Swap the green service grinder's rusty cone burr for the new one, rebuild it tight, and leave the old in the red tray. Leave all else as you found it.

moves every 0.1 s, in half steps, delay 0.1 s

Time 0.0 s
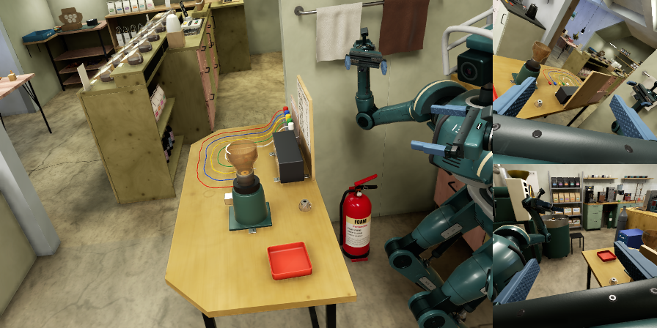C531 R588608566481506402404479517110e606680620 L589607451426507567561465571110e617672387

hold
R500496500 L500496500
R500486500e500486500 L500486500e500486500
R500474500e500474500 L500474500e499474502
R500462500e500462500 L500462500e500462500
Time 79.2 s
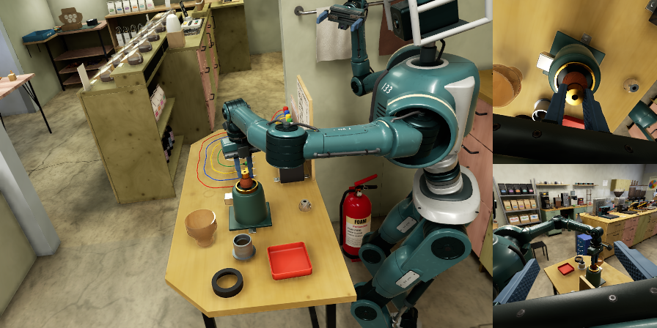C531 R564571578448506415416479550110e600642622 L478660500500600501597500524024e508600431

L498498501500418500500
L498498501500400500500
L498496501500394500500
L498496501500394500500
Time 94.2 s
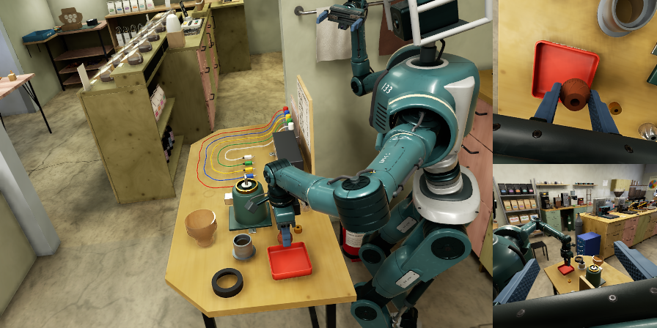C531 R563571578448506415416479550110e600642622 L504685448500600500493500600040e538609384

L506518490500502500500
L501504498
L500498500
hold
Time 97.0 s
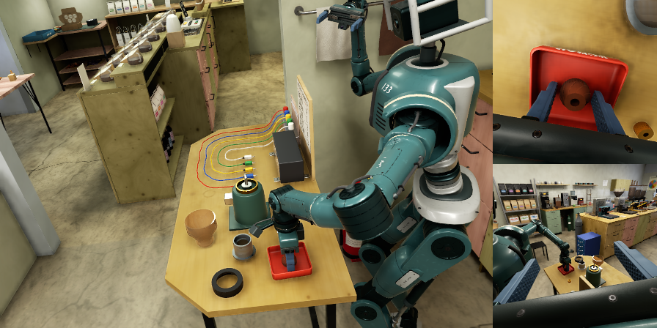C531 R563571578448506415416479550110e600642622 L505700444500600501496499600051e538612385

L500496500
L500482500498500501500
L500466500
L502454506500502500500
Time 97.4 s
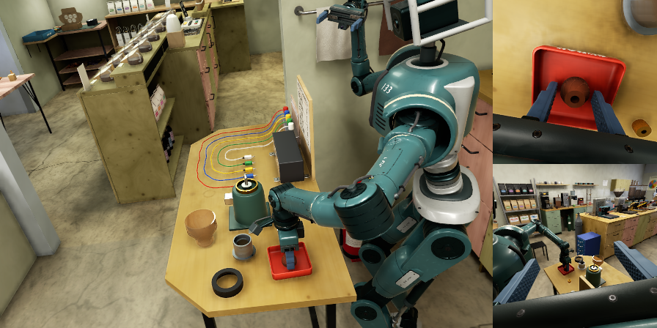C531 R563571578448506415416479550110e600642622 L505697445500600500496500600051e538612384

L505448517502506501500
L515454546504516505500
L523466575506526507500
L529480598507536511500
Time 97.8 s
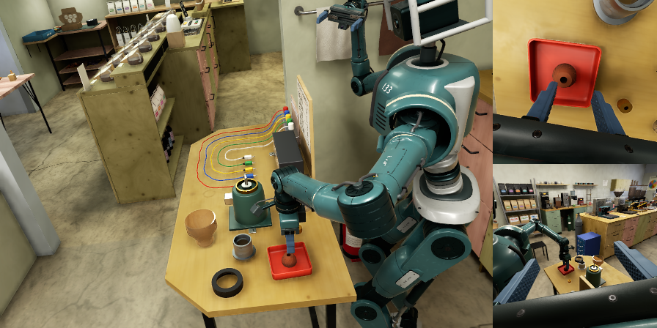C531 R564571578448506415416479550110e600642622 L508686454497600503508498600051e537610385

L533490611510542514500e437486557
L534496617511548516500
L534500617509550518500
L536506617508548521500
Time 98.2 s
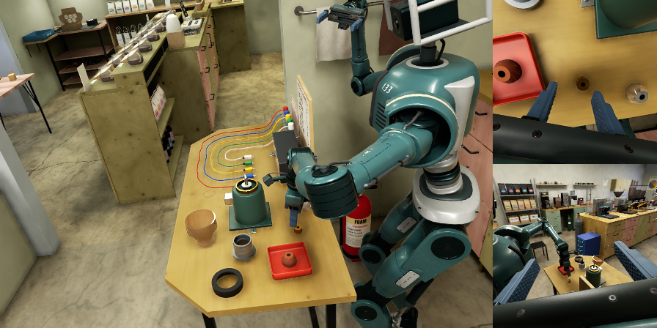C531 R564571578448506415416479550110e600642622 L515685479487599512542495591051e522608400

L533510613508546521500e436504607
L531514606505538517500
L527518590504528514500
L519520563503518510500
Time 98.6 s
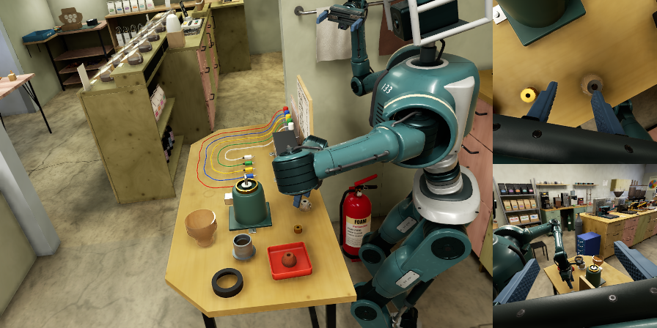C531 R563571578448506415416479550110e600642622 L522688501479596520566499575051e509611423

L512520536502512506500
L505512517
hold
hold
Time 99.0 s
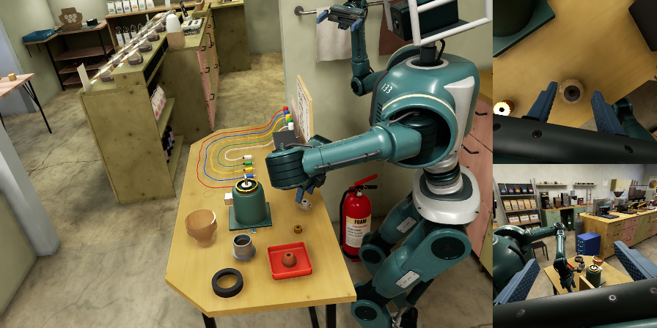C531 R563571578448506415416479550110e600642622 L524691506478595522570500571051e508613429

L499500498
hold
L499504498500500500509
L501520496
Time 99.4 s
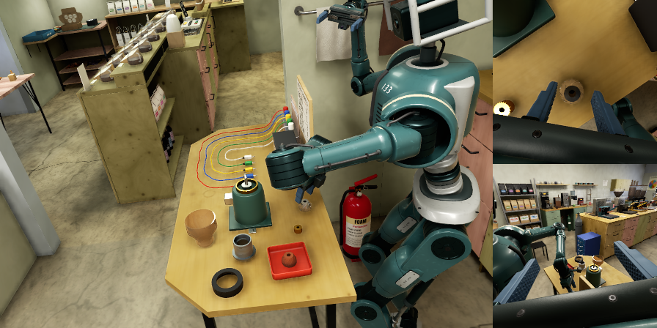C531 R563571578448506415416479550110e600642622 L523691506478595522570500571051e508613429

L502536493
L500544494
L499538498e500518508
L500522500
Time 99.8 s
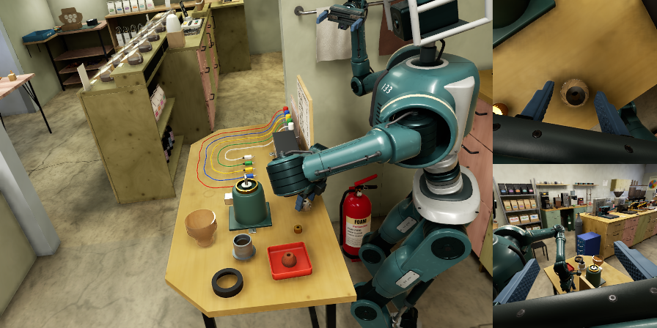C531 R563571578448506415416479550110e600642622 L524699505478595522570500571060e508618430

L500506500
hold
hold
L502500499500500500460
L502500499500500500460
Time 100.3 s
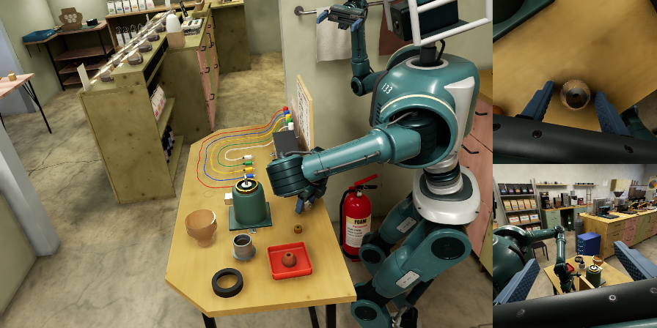C531 R563571578448506415416479550110e600642622 L524700505478595522570500571059e508619430

L500500500500500500460
L500500500500500500460
L500500500500500500490
L500500500500500500490
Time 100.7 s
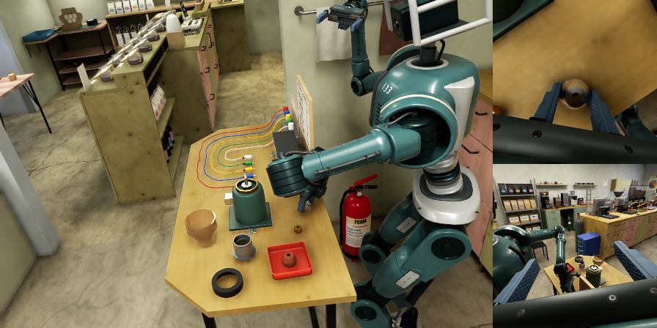C531 R564571578448506415416479550110e600642622 L524700505478595522570500571040e508619430

L500496500500500500490
L498478501
L494454502500498500500
L481426499500492500500
Re500498500 L466404497500488500500e506438476
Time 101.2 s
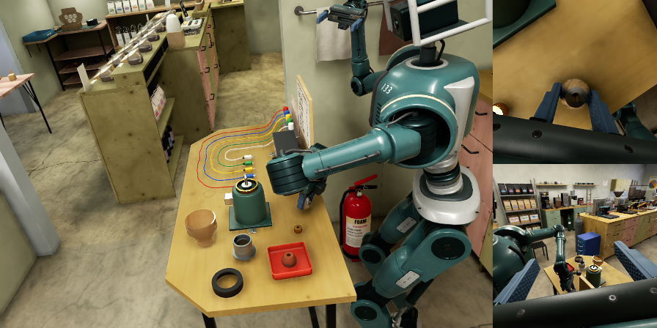C531 R563571578448506415416479550110e600642622 L523693505478595521569500572040e508613427

L446396494500486500500e510432470
L432398494500484500500e514438467
L417406492500480500500e515450473
L409414492500480500500e514460475
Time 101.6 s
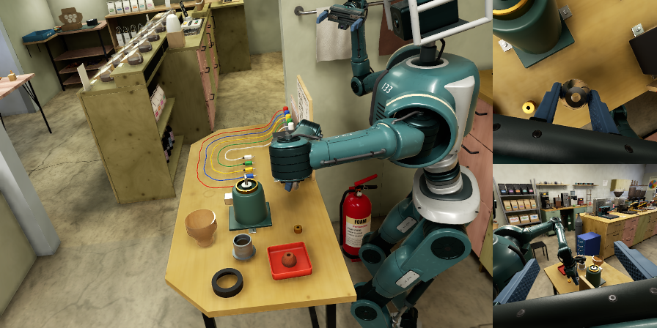C531 R564571578448506415416479550110e600642622 L512674504476595519562500579040e510603422

L402422490500480500500e512468482
L397432489501482502500
L404452491501486502500
L417472492501490502500
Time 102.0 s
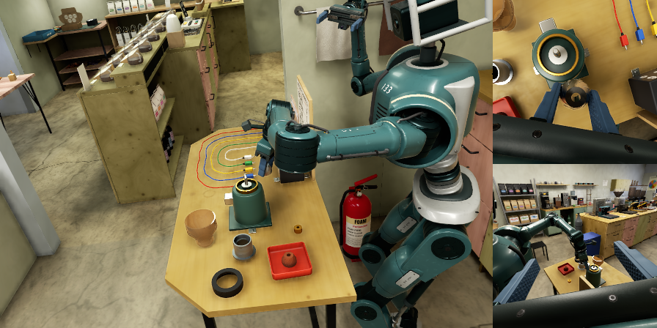C531 R563571578448506415416479550110e600642622 L489656501473595515548500587040e513595419

L445500494501494502500
L470516498500496500500
L489514499
hold
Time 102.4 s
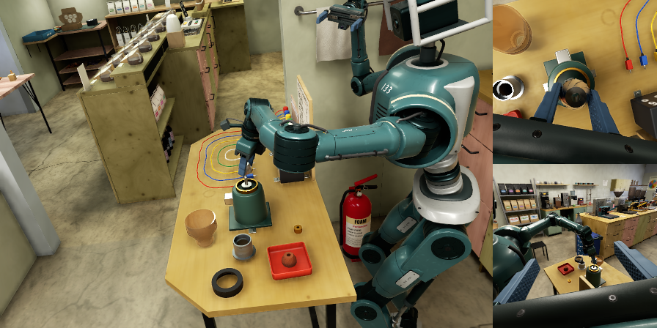C531 R563571578448506415416479550110e600642622 L478656500472595514544500590040e512597420

L502500499501500502500
hold
hold
hold
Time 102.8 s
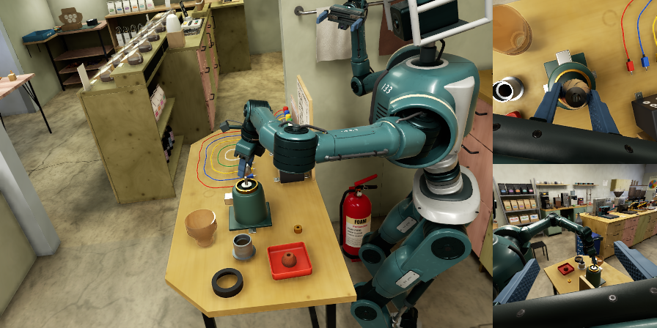C531 R563571578448506415416479550110e600642622 L478656500472595514545500590040e512597420

L500502500
L500504500
L500508500
L500508500
L500510500
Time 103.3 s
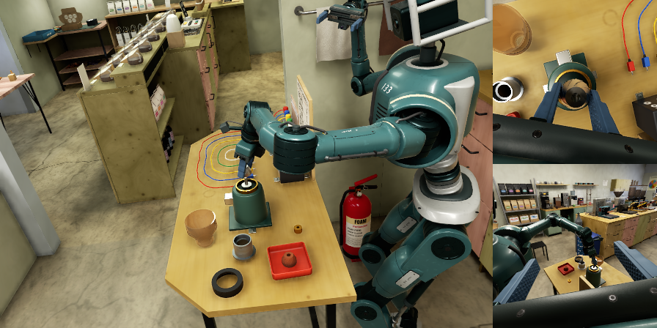C531 R563571578448506415416479550110e600642622 L478657500472595514544500590040e512597420

L500510500
L500510500
L500510500
L500510500
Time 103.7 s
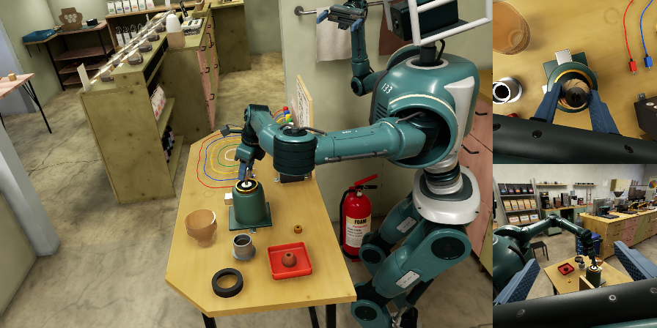C531 R563571578448506415416479550110e600642622 L478660500472595514545500590040e512599420

L500510500
L500508500
L500508500
L500510500
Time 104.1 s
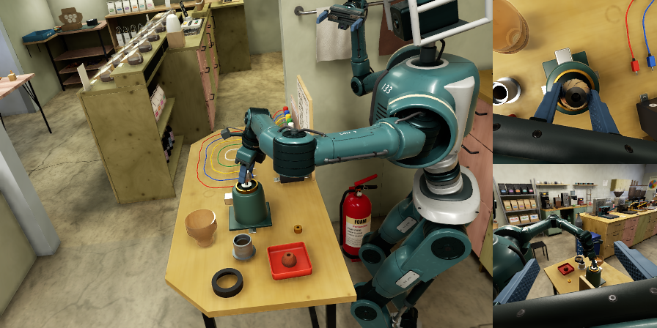C531 R563571578448506415416479550110e600642622 L478662500472595514545500590040e511600420

L500510500
L500510500
L500510500
L500510500
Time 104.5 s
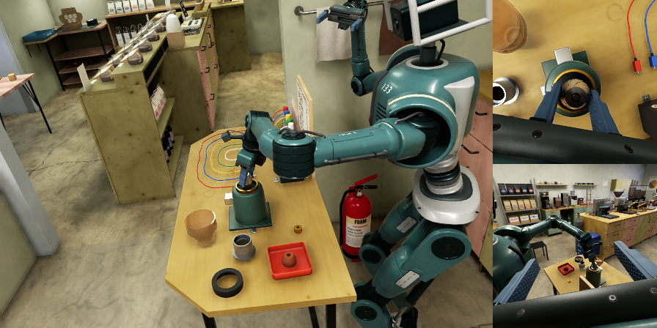C531 R563571578448506415416479550110e600642622 L478665500472595514544500590040e511600420

L500510500
L500510500e499496504
L500510500
L500510500
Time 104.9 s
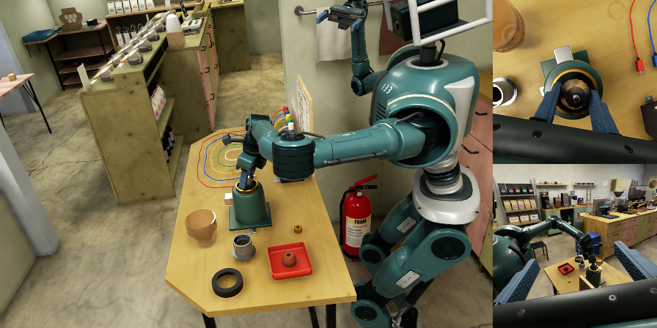C531 R564571578448506415416479550110e600642622 L478667500472595514545500590040e511601421

L500514500
L500500500
hold
hold
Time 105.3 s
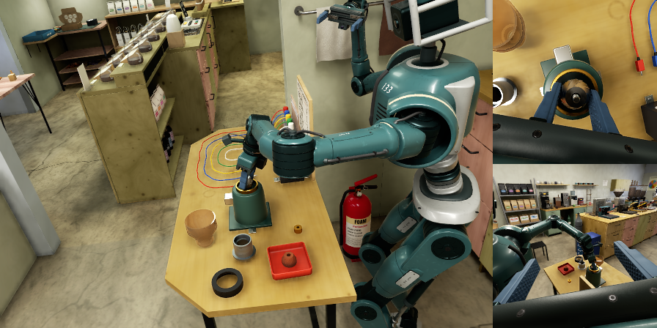C531 R563571578448506415416479550110e600642622 L478667500472595514545500590040e511601421

hold
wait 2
L500500500500500500512
hold
hold
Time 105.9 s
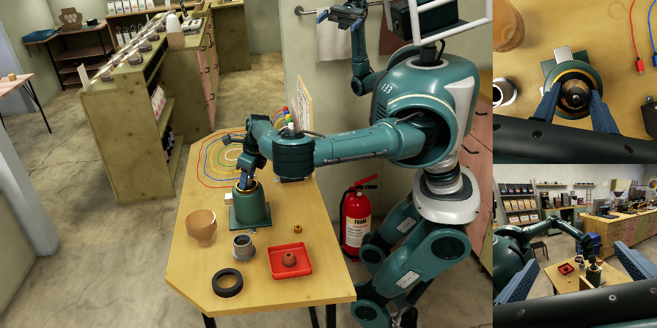C531 R563571578448506415416479550110e600642622 L478667500472595514545500590051e511601421

hold
L500494500
L500478500
L500458500
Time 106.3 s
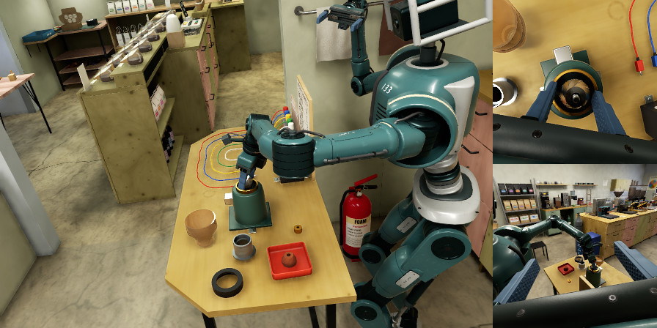C531 R563571578448506415416479550110e600642622 L478666500472595514544500590052e511600421

L502444499499498498500
L511446495501494498500
L527470484503488495500
L545500469502478491500
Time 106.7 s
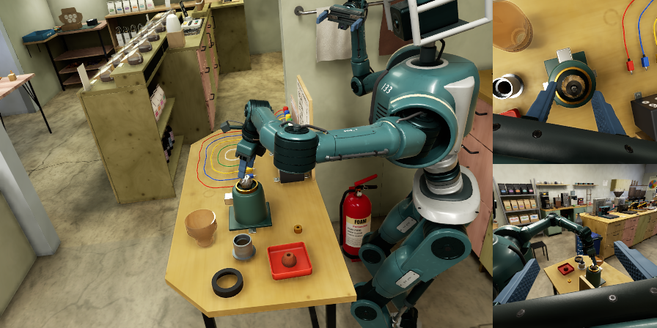C531 R564571578448506415416479550110e600642622 L481655499473595514540498592052e513596418

L567530457502464485500e514506467
L579554449504450478500e516516460
L583570446504438476500e515524463
L579578447501434475500
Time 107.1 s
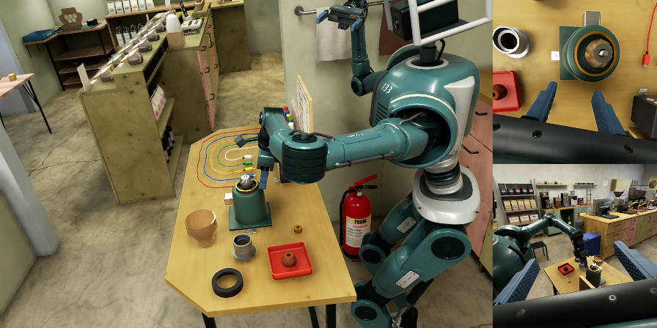C531 R564571578448506415416479550110e600642622 L497665488483598508505492600052e516599410

L576586452498432476500
L567588457496436478500
L555588464495446483500
L541580474497458488500
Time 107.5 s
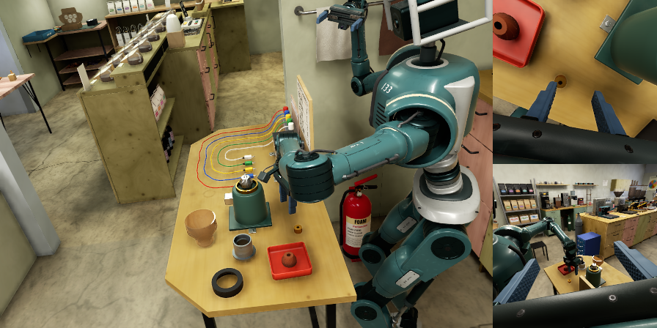C531 R564571578448506415416479550110e600642622 L511684479496600502459497591052e518608406

L523562485496474493500
L511538493499486496500e496508507
L504518499e497498505
Le500502500
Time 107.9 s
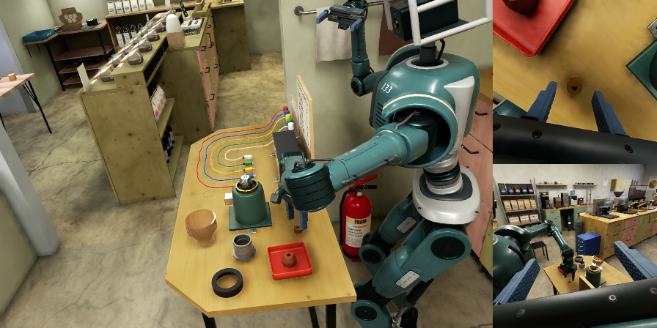C531 R563571578448506415416479550110e600642622 L515694477500600500447500585052e517612407

hold
hold
L499512498
L499526498498500499500
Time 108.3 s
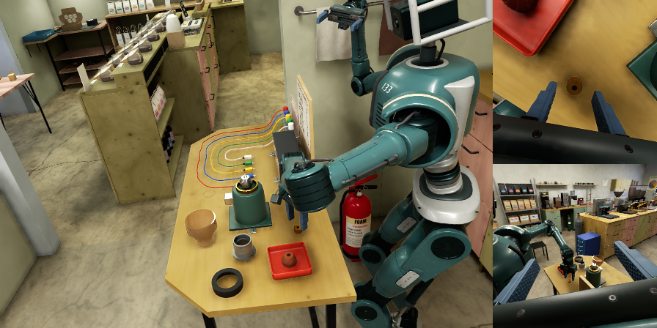C531 R564571578448506415416479550110e600642622 L515695477500600500447500585052e517612407

L500532500
L498528501
L500518500
hold
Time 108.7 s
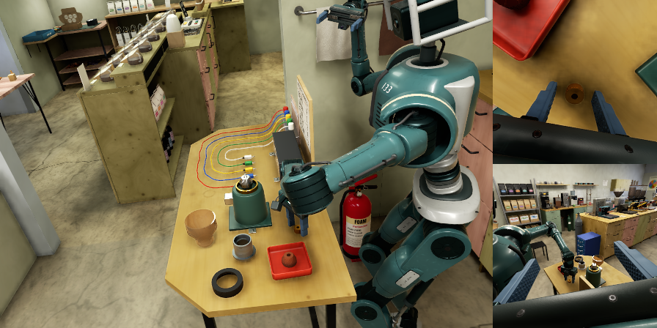C531 R563571578448506415416479550110e600642622 L515700477501600499447501585052e516615408

hold
hold
L500498500501500502460
L500498500500500500460
L500500500500500500460
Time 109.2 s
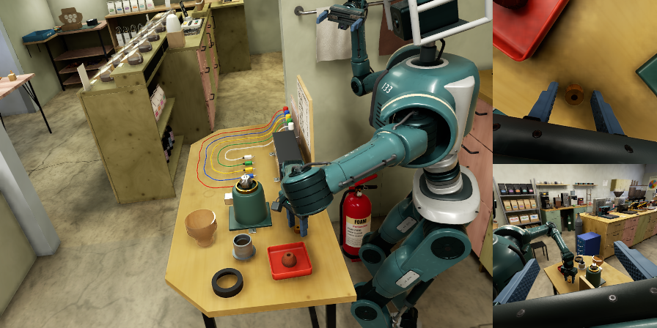C531 R564571578448506415416479550110e600642622 L515700477500600499447501585040e516615408

L500500500500500500460
hold
hold
hold
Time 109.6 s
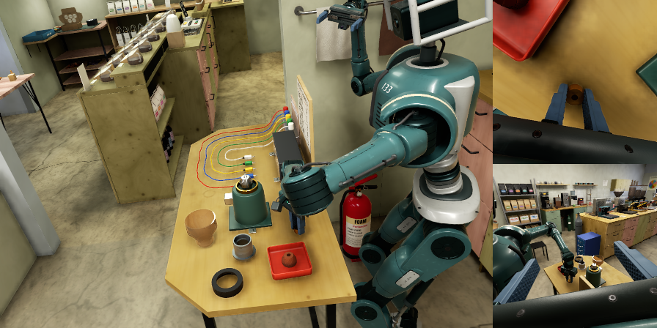C531 R563571578448506415416479550110e600642622 L515700477500600499447501585023e516615408

hold
L500492500
L500476500500498500500
L495452504500490500500
L488426508500480500500e502466493
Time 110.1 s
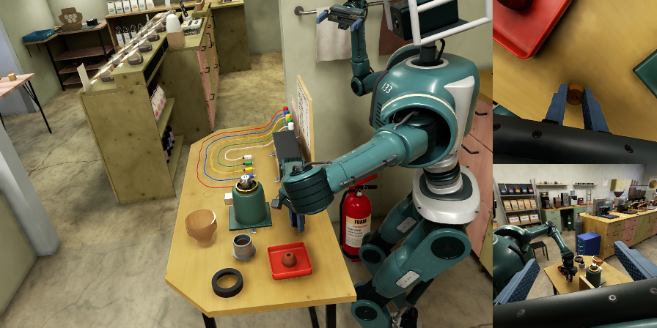C531 R563571578448506415416479550110e600642622 L514695477500600500444500583023e517613407

L475412515500470500500e501460498
L463404525500460500500e496460507
L455404531500452500500e491460521
L445406536500446500500
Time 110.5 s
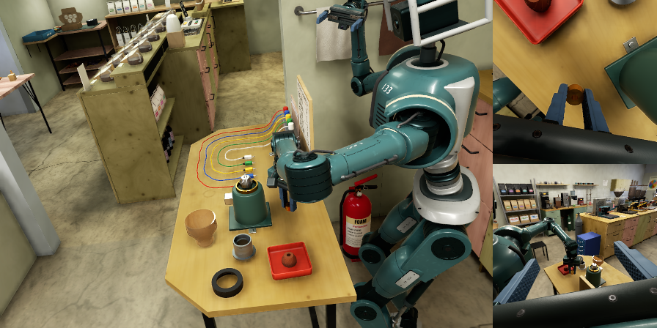C531 R563571578448506415416479550110e600642622 L508677481500600500426500567023e517607407

L438416540500444500500
L433420543500444500500
L430428546501448502500
L426438549501452502500
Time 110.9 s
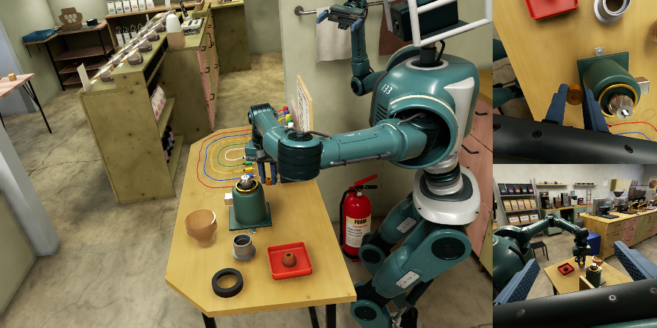C531 R563571578448506415416479550110e600642623 L495659490500600500405501531023e514599416

L430460546500462500500
L438486538500472500500
L457510526501482502500
L478526512501488502500
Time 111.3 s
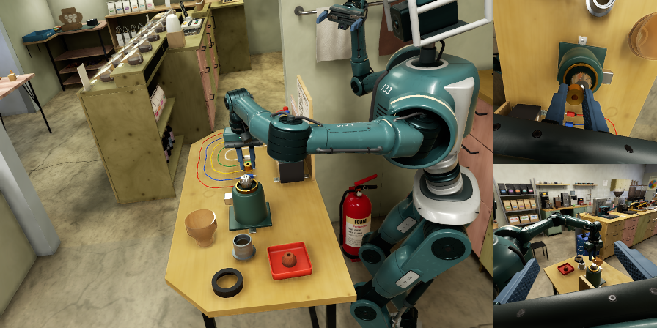C531 R563571578448506415416479550110e600642623 L480653499501600500400501504023e509596430

L491526505
L496514501
hold
hold
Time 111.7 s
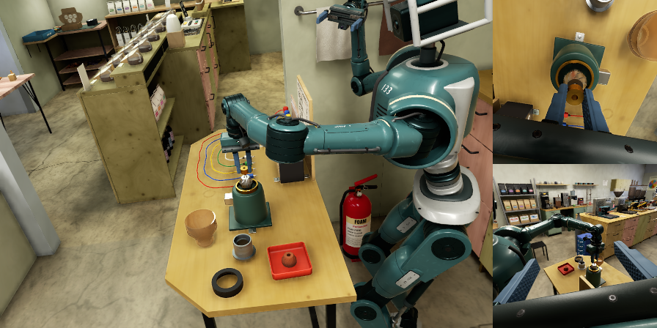C531 R563571578448506415416479550110e600642622 L478656500500600500400500502023e509597431

L502500499
hold
L500502500500498500500
L500506500
L500510500
L500510500
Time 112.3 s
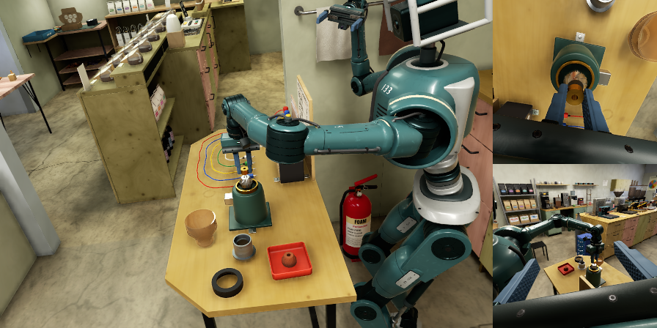C531 R563571578448506415416479550110e600642622 L479657500500600500400500501023e508598431

L500510500
L500510500
L500510500
L502510501
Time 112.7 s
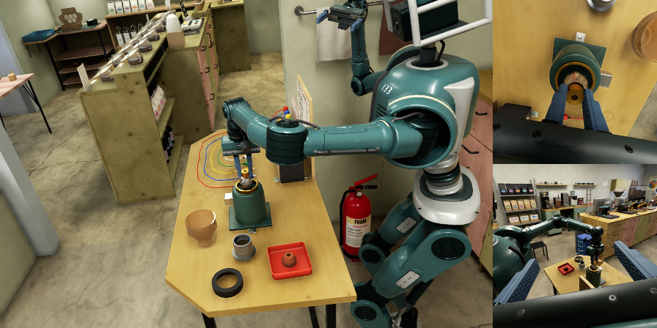C531 R563571578448506415416479550110e600642622 L478659500500600500400500501023e508598431

L500500500
hold
hold
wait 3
L502500501500528500500
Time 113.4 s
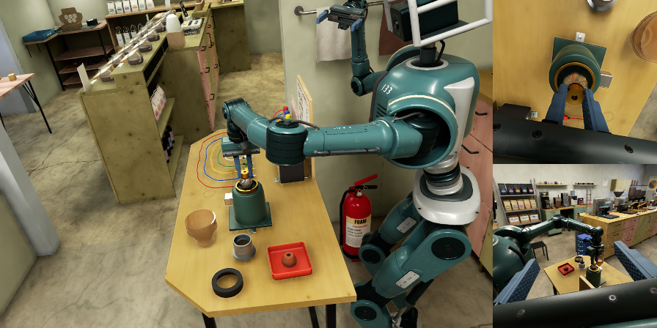C531 R563571578448506415416479550110e600642622 L478659500500600500400500501023e508599431

L502500501500558500500
L502502499500582500500
L502502499500596500500
L502502499500604500500
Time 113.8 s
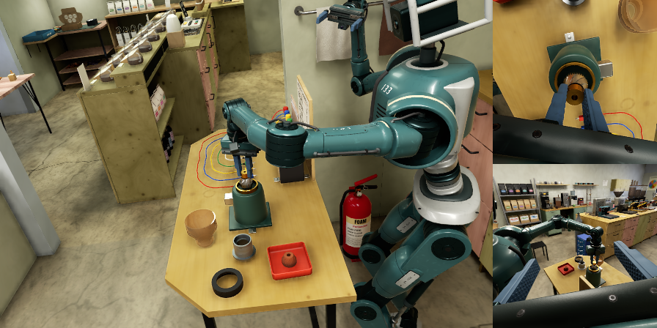C531 R563571578448506415416479550110e600642622 L478659500500600500411500546023e508599431

L502502499500606500500
L504502499500606500500
L504502499500604500500
L504502499499606498500e500500500
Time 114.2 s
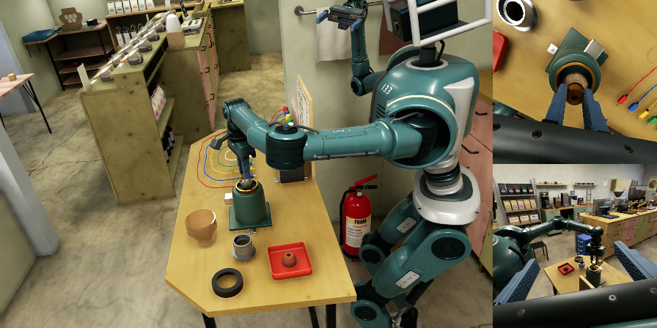C531 R563571578448506415416479550110e600642622 L478659500499600500469500595023e508601431

L504502499499606498500
L504502499500604500500
L504502499499604498500
L503502497499606498500
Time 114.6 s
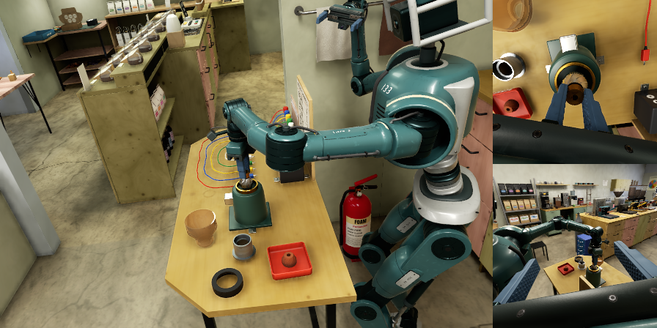C531 R563571578448506415416479550110e600642622 L478659500499600500545500589023e508602430

L503502497499606498500
L503502497498604499500
L503502497498606501500
L503504497498606499500e500502500
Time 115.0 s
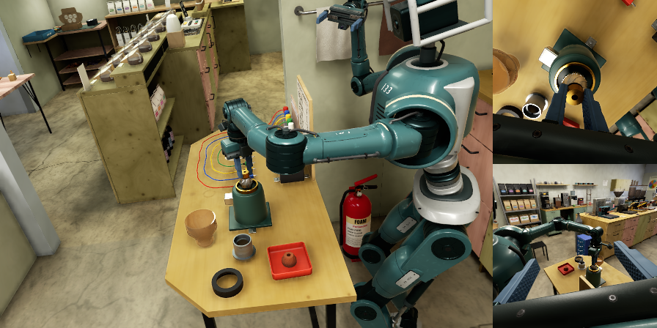C531 R563571578448506415416479550110e600642622 L478659500499600501595500532023e508603430

L503504497498606499500
L503504497498606501500
L501504498498606501500
L501504498498604501500
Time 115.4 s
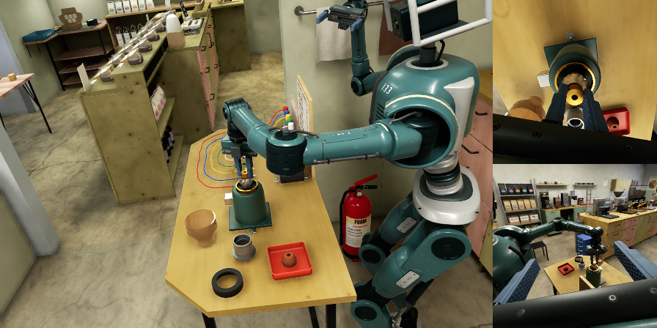C531 R563571578448506415416479550110e600642622 L479659500500600501585501447023e508604430

L501504498498604501500e501498498
L501504498498604501500
L501504498498606501500
L501504498498606501500
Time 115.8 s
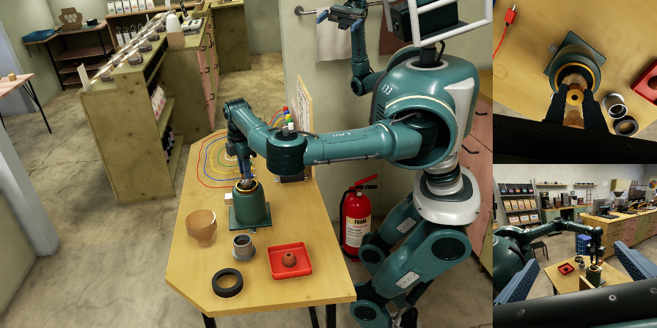C531 R564571578448506415416479550110e600642623 L479660500500600501523501403023e508605430

L501504498498606501500
L499504498498606501500
L499504498498602501500
L499504498498588501500
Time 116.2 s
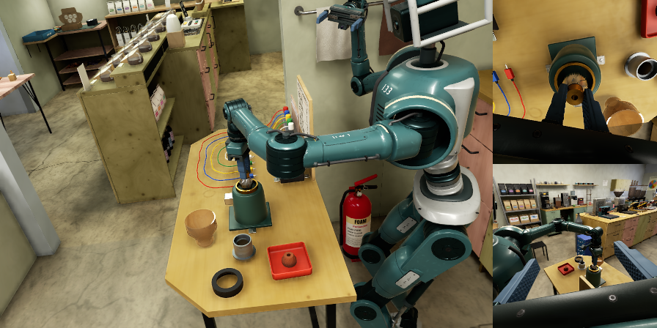C531 R564571578448506415416479550110e600642623 L479660500500600501456501410023e508606430

L500504500498570501500
L502504499498540501500
L502504499498516501500
hold
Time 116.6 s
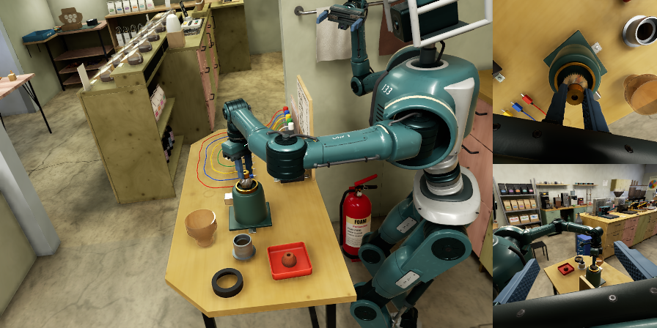C531 R563571578448506415416479550110e600642623 L479660500500600501423500436023e508606430

hold
L500500500500500500500
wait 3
L500500500500500500510
L500500500500500500509
hold
